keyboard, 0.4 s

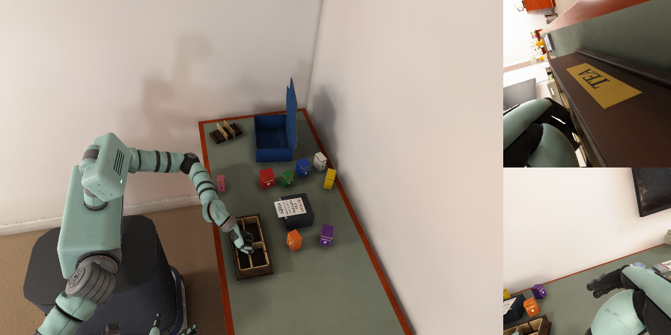R -199 916 273, 27 46 85, 95 0 -30, 81, tips 13 -10 103, 18 89 104, 3 90 105. L 8 1149 623, 82 55 13, -13 -3 99, 6, tips 15 -27 90, 15 -54 91, 6 -36 62. Base. Camera 1956, 0 75 66, 100 0 0

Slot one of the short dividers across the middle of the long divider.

R> d1 f1 s1 L> a2 r33 w3 q2 j2 z2 thumb 0 1 0
